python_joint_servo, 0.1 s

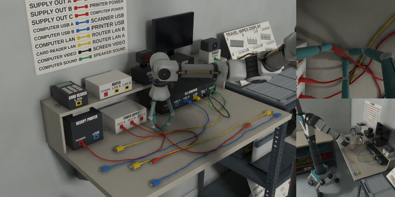R joints 35 45 -42 91 52 -92 -105, 574 -386 865, 4 -4 -100, -69 72 -5, 34, tips 0 -40 200, 13 8 199, -13 7 200. Torso joints 483. Base. Camera 107 860 1621, 35 -84 -42, -93 -38 -1
arm.servo_j([0.615, 0.792, -0.726, 1.593, 0.904, -1.613, -1.832])
arm.gripper.move(0.034)
arm.move_thumb(0.000, -0.040, 0.200)
arm.move_index(0.013, 0.008, 0.199)
arm.move_middle(-0.013, 0.007, 0.200)
torso.move(0.483)
base.move(0.000, 0.000, 0.000)

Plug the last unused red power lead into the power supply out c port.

arm.servo_j([0.612, 0.791, -0.728, 1.591, 0.903, -1.609, -1.832])
arm.move_thumb(0.000, -0.041, 0.200)
